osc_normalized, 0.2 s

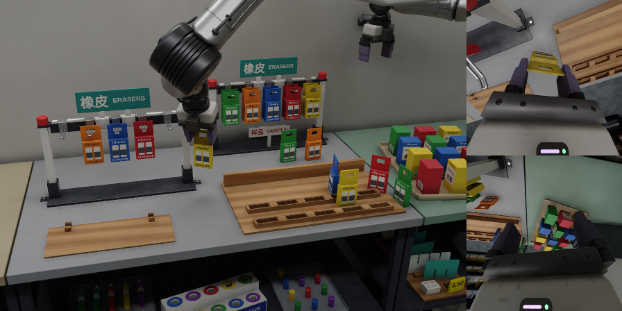R 430 -329 1155, 0 1 -100, 7 -100 -1, 94. L 310 362 1045, 25 -23 -94, -69 -72 0, 52. Base. Camera -835 868 1583, 80 -42 -43, -46 -89 0

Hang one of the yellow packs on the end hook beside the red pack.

[0.000, 0.000, 0.000, 0.000, 0.000, 0.000, -1.00, -0.034, 0.269, 0.077, -0.006, 0.001, 0.422, 0.00, 0.000, 0.000, 0.000]
